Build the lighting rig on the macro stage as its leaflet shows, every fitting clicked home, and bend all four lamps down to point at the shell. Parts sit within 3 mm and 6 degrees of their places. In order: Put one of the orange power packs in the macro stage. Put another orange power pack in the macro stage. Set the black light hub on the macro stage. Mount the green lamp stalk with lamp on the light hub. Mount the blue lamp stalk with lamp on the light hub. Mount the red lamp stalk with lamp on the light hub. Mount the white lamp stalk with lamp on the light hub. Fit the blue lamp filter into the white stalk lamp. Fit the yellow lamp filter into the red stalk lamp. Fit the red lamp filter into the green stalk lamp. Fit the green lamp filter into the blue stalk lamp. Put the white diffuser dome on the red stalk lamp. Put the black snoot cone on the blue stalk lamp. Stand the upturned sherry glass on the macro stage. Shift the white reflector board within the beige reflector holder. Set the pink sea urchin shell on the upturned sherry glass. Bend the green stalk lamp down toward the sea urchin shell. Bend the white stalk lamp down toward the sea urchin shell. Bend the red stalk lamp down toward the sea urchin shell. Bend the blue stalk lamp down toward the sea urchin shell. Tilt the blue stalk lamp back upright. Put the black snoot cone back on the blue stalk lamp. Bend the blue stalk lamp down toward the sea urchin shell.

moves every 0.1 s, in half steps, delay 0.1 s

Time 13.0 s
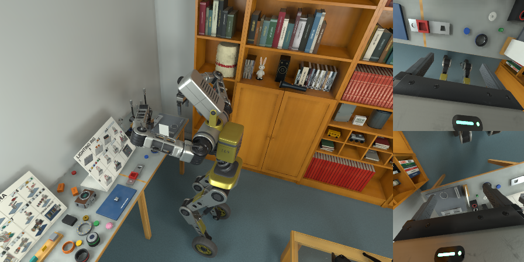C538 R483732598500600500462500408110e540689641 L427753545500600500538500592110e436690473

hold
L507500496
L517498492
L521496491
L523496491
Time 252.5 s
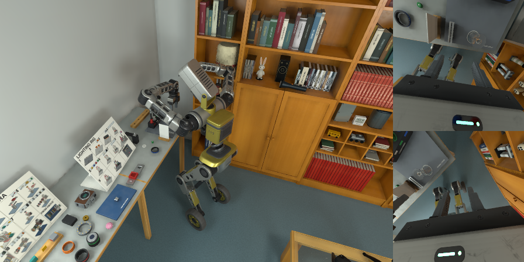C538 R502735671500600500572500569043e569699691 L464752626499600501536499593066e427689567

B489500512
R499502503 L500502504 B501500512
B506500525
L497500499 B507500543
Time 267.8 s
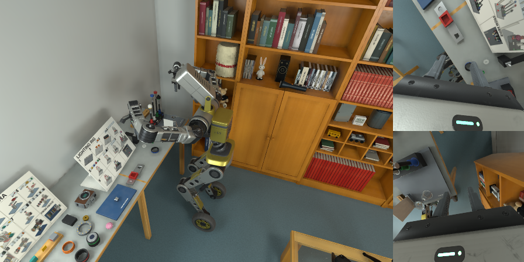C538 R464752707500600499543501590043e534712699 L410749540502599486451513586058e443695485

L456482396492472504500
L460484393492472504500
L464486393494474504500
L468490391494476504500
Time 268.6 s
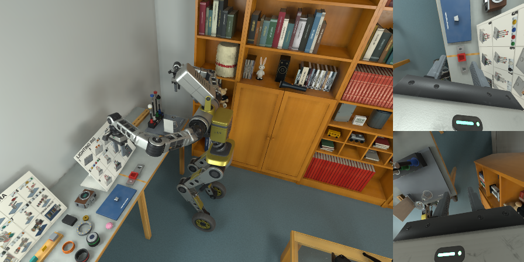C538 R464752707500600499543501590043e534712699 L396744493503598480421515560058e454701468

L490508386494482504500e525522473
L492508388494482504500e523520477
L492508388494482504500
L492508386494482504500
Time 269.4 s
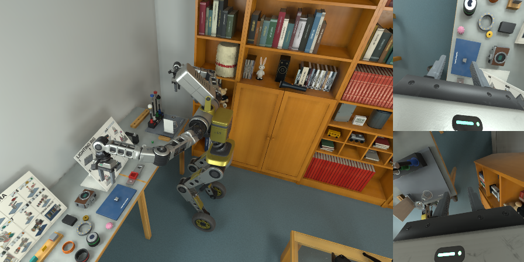C538 R464752707500600499543501590043e534712699 L393747445504597475407512534058e461709460

L490532396492478506500
L491554410492474508500
L492580438492472508500
L495600464492472510500
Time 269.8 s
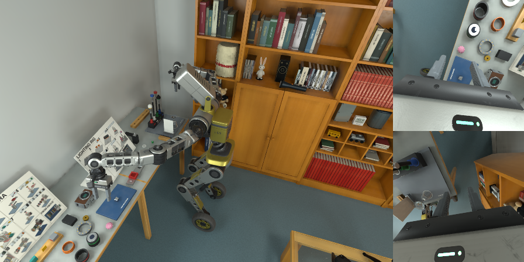C538 R464752707500600499543501590043e534712699 L391756424504596472402510517058e457710463

L495610484492472510500
L498612494492472510500
L496608500492474508500
L498602502494478508500
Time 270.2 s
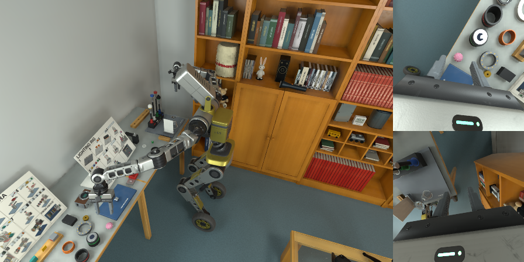C538 R464752707500600499543501590043e534712699 L391780420505594468400504496058e456718462

L498582502498486506500
L500560500500494504500
L498532500
hold
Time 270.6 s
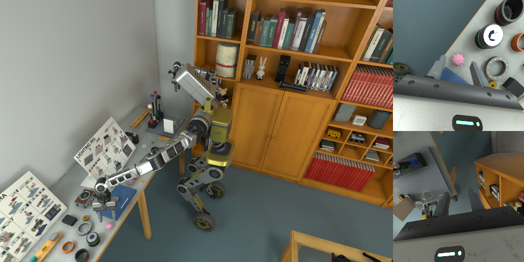C538 R464752707500600499543501590043e534712699 L391796421505594466401500487058e453724465

hold
hold
L500518498
L498536498
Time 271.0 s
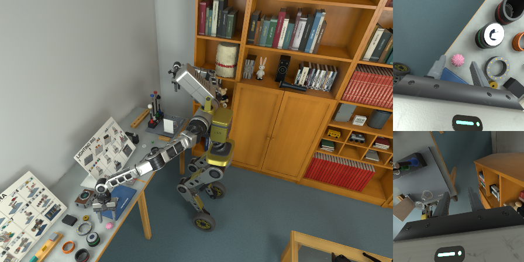C538 R464752707500600499543501590043e534712699 L391796420504594466401500487058e453724465

L496546498
L498544500
L500536500
L500526498
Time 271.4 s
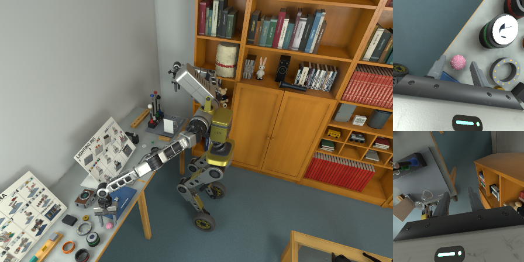C538 R464752707500600499543500590043e534712699 L391806420504594466401500487058e450729468

hold
L500504500
hold
L500500500
L500500500500500500497
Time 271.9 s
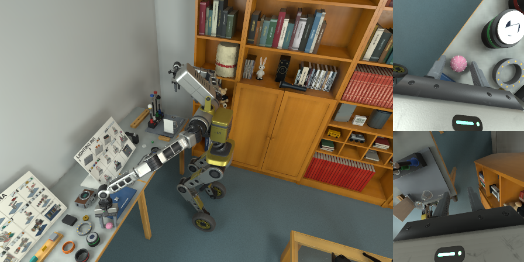C538 R464752707500600499543501590043e534712699 L390808420504594466401500487058e449732470

hold
L500500500500500500497
hold
L500500500500500500497
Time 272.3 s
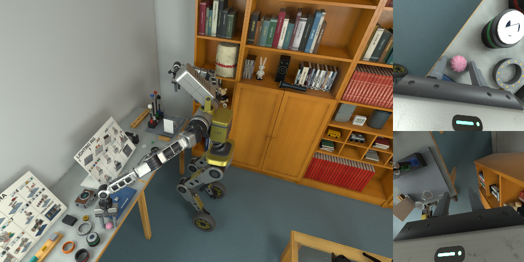C538 R464752707500600499543500590043e534712699 L390808420504594466401500487052e449732470

hold
L500500500500500500497
hold
L500500500500500500497
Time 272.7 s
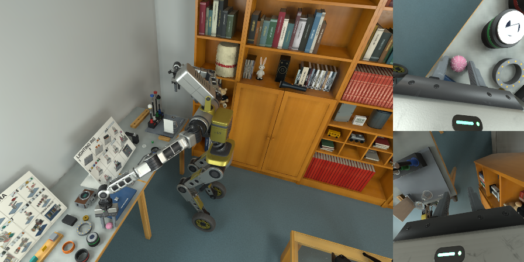C538 R464752707500600499543500590043e534712699 L390808420504594466401500487046e449732470

hold
L500500500500500500497
hold
L500500500500500500497
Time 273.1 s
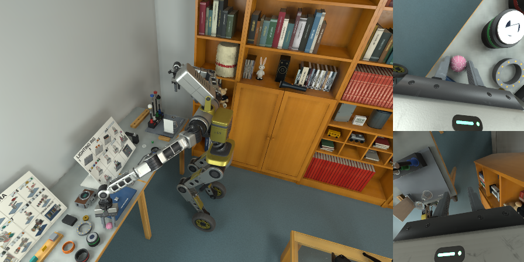C538 R464752707500600499543500590043e534712699 L390808420504594466401500487040e449732470

hold
L500496500500500498497
L500474500500504498500
L498448502502508498500
